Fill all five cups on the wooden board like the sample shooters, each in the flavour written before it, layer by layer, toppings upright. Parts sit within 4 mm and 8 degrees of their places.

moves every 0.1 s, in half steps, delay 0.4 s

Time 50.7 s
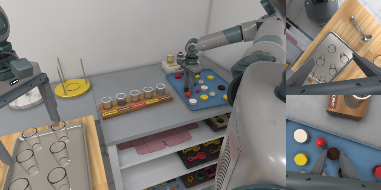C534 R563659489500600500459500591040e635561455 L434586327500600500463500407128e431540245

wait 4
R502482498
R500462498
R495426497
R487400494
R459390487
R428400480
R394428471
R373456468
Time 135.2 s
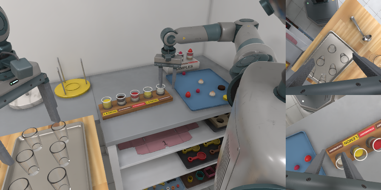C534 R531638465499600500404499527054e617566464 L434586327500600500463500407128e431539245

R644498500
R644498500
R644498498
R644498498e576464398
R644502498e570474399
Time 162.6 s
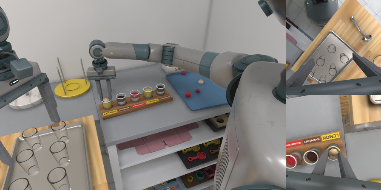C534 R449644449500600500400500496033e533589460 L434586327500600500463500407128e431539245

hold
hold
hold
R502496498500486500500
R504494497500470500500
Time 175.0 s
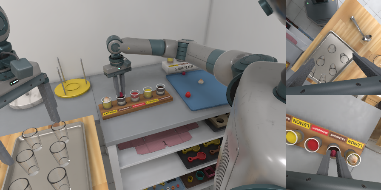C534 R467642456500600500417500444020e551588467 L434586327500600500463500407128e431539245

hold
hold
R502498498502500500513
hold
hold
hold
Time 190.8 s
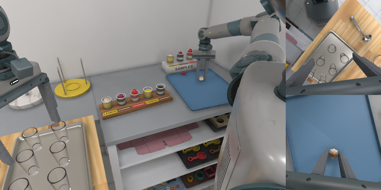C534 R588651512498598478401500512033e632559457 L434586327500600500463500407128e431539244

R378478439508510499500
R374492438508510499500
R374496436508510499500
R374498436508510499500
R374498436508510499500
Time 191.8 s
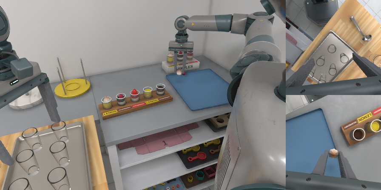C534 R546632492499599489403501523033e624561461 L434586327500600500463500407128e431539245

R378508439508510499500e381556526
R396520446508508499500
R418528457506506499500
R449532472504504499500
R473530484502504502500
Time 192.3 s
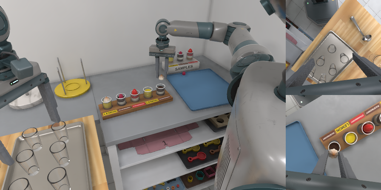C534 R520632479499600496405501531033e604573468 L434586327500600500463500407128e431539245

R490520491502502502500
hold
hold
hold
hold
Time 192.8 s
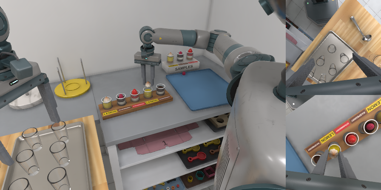C534 R504638471500600500406501535033e588580471 L434586327500600500463500407128e431539245

R502502500
R502506500
R502510500
R500512500
R500512498
R500512498
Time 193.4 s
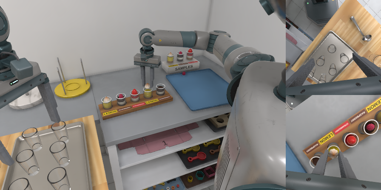C534 R503639471500600501406500535033e588581471 L434586327500600500463500407128e431539245

R502512498
R502510498
R502506498
R502502498500500500500
hold
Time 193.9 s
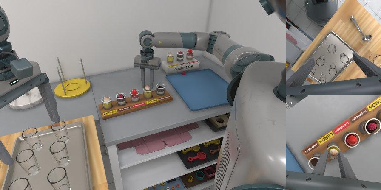C534 R503642471500600500406500535033e588581471 L434586327500600500463500407128e431539245

hold
hold
R502498498500500500513
hold
hold
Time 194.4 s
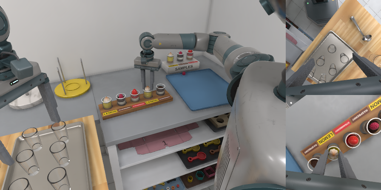C534 R503644471500600500406500535033e588582471 L434586327500600500463500407128e431539245

hold
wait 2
R499494496500514500500
R499494496500532500500
R499494496500558500500
R501496496500576500500
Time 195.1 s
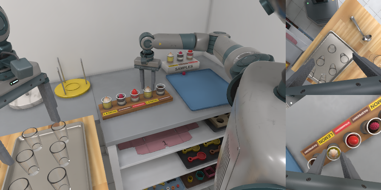C534 R503644471500600500406500535046e588582471 L434586327500600500463500407128e431539245

R502496498500588500500
R502496498500592500500
R502496498500594500500
R502498498500594500500
R502498498500594500500
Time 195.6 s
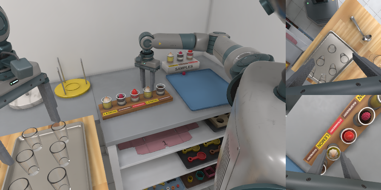C534 R503643471500600500423500564046e588582471 L434586327500600500463500407128e431539245

R502498498500590500500
R500498498500564500500
R499498496500536500500
hold
hold
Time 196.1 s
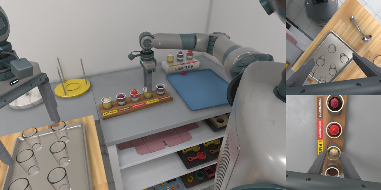C534 R503643471500600500479500598046e588582470 L434586327500600500463500407128e431539245

R502496498
R502496498502498500481
hold
hold
hold
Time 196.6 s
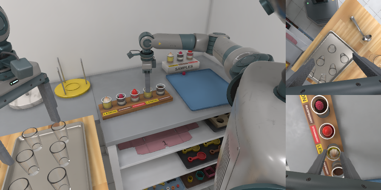C534 R503644471500600499502501600046e588583470 L434586327500600500463500407128e431539245

R502498498500500500519
hold
hold
hold
hold
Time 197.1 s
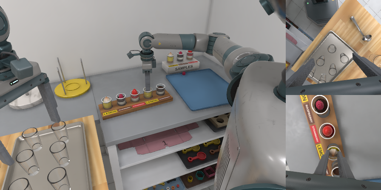C534 R503643471501600500501500600031e588583470 L434586327500600500463500407128e431539245

hold
R500490498
R502480498
R507466503
R514456512
R531454529500504500500
R546458545500508500487
R559470559500516500500
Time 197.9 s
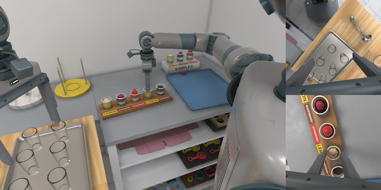C534 R503642471501600500501500600046e588583471 L434586327500600500463500407128e431539245

R563478564500520500500
R564488566500528500500
R566492568500532500500
R566496568500536500500
R566496568502538500500
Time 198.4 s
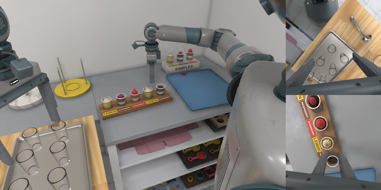C534 R511634479500600500506500600033e593578470 L434586327500600500463500407128e431539245

R566498568502540500500
R566498570502542500500
R566498570502544500500
R566496570502546502500
R566496568502548500500
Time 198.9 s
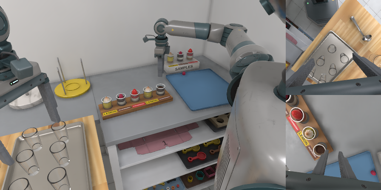C534 R524633494500600499530501595033e604573469 L434586327500600500463500407128e431539244

R568496568500548500500
R566498568500546500500
R566498568502546500500
R566498568502546500500
R566498568502544500500
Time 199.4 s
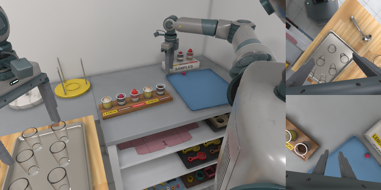C534 R537633509500600500559500581033e611569467 L434586327500600500463500407128e431539244

R566500568502544500500
R566504568502542500500
R564514566502538500500
R561526563502536500500
R554544556502532500500
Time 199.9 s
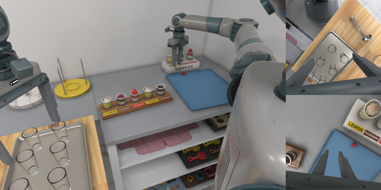C534 R551634524500600499582501557033e613567466 L434586327500600500463500407128e431539244

R546556545502530500500
R534564533502522500500
R521564519502516500500
R512558508
R507546503
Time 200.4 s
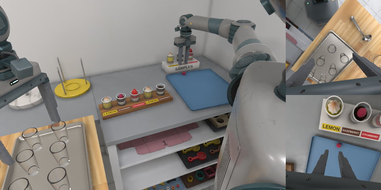C534 R563639538499600500594501533033e611569466 L434586327500600500463500407128e431539244

R504532499
R502520498
R500508498500500500500
hold
hold
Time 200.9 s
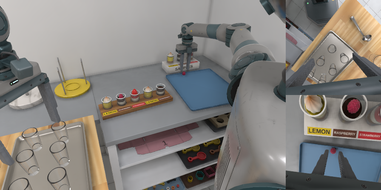C534 R567652542499600500597501524033e609572467 L434586327500600500463500407128e431539244

hold
R501508496
R499518496
R499524496500498498500
R499520496
R499512496
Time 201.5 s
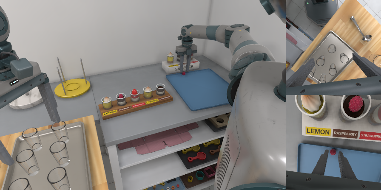C534 R567654542499600500597501524033e608574467 L434586327500600500463500407128e431539244

R502504498
hold
R502498498502500500486
hold
R501496496
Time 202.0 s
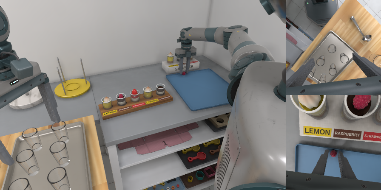C534 R566658541500600500597500525033e607575468 L434586327500600500463500407128e431539244

hold
hold
hold
hold
hold
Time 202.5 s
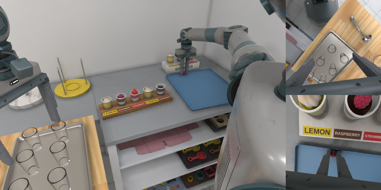C534 R566658541501600500597499525020e607575468 L434586327500600500463500407128e431539244

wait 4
R502482498
R502460498
R499424494
R494394489
R480378467
R464382445
R444406418
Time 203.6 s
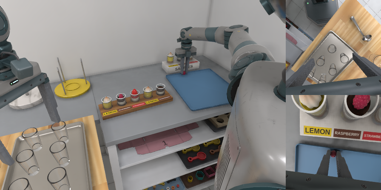C534 R566656541501600500597499525019e608574468 L434586327500600500463500407128e431539244

R430436398e525482492
R420464386498500502500e519490495
R415482380e514498498
R414494376
R412498375
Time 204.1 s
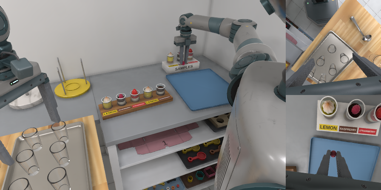C534 R561635534501600501597499525019e613567466 L434586327500600500463500407128e431539244

R412500375
R412500375
R412502375
R415506378
R425518393
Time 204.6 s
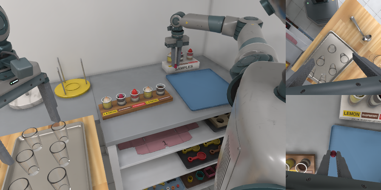C534 R544630511500600501597500525019e617565464 L434586327500600500463500407128e431539245

R439530413
R460534440
R478532465
R493520485
hold
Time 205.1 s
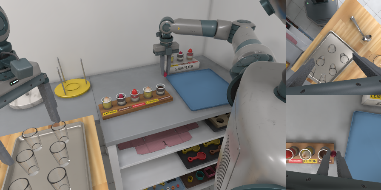C534 R527631486500600501597500525019e610570467 L434586327500600500463500407128e431539245

hold
hold
hold
R500502498
R500506498
